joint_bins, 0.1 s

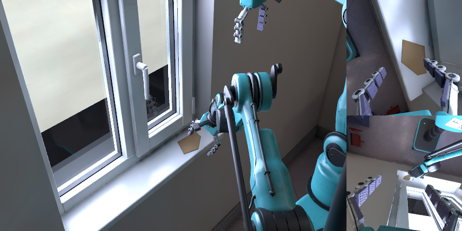R joints 22 8 85 0 90 -22, 478 -357 497, 0 0 -100, 0 100 0, 116. L joints -43 67 139 -18 75 -47, 598 -254 32, 39 4 -92, 92 -5 39, 103. Torso joints 283. Camera -152 676 1051, 56 -58 -59, -73 -68 -3

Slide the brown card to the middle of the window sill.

128 128 128 128 128 128 255 128 131 129 128 128 128 226 128
